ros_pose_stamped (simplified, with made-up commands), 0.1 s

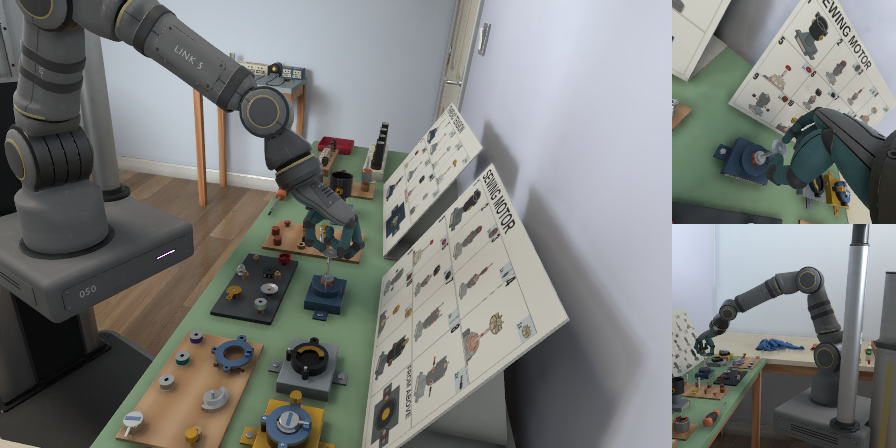R 537 119 79, 0 0 -100, 100 9 0, 10, tips 14 23 91, 15 54 92, 5 38 55. Base. Camera 813 -361 411, -44 78 -45, 84 53 9
pose: {position: {x: 0.5368, y: 0.1195, z: 0.0785}, orientation: {x: -0.676, y: -0.737, z: 0.001, w: 0.000}}
gripper: {position: 0.0102}
thumb: {thumb_x: 0.0142, thumb_y: 0.0229, thumb_z: 0.0909}
index: {index_x: 0.0149, index_y: 0.0537, index_z: 0.0916}
middle: {middle_x: 0.0053, middle_y: 0.0377, middle_z: 0.0548}
base: {forward: 0.0000, left: 0.0000, turn_left: 0.000}

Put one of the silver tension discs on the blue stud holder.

pose: {position: {x: 0.5344, y: 0.1195, z: 0.0682}, orientation: {x: -0.676, y: -0.737, z: 0.001, w: 0.000}}
gripper: {position: 0.0070}
thumb: {thumb_x: 0.0138, thumb_y: 0.0243, thumb_z: 0.0901}
index: {index_x: 0.0148, index_y: 0.0510, index_z: 0.0908}
middle: {middle_x: 0.0054, middle_y: 0.0377, middle_z: 0.0547}
base: {forward: -0.0001, left: 0.0000, turn_left: 0.000}
